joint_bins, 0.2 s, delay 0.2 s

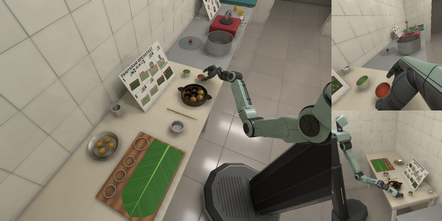R joints 82 24 79 28 -49 33, 307 -707 58, 76 -20 -62, -26 -97 0, 47, tips 20 10 149, 20 101 150, 8 52 90, -14 49 80. Torso joints 580. Base. Camera 536 288 950, 5 -60 -80, -100 -2 -4

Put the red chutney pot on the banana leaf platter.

126 129 120 129 135 126 105 128 128 128 128 128 128 128 128 128 128 128 128 128 128 128 128
